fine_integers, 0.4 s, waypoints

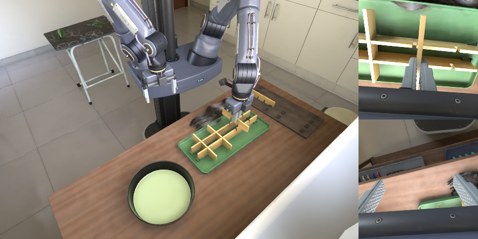R 279 -201 163, 0 0 -100, 0 100 0, 110. L 490 36 86, 0 1 -100, -16 99 1, 5. Base. Camera 946 -443 748, -62 30 -72, 47 88 -4
27905,-20061,16258,3,-31398,-9,11000,49043,3592,8630,2567,-31298,-116,504,0,0,0

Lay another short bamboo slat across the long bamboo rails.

27922,-19987,16317,1,-31405,-4,11000,49353,2772,8513,2516,-31305,-36,4,45,-23,-5
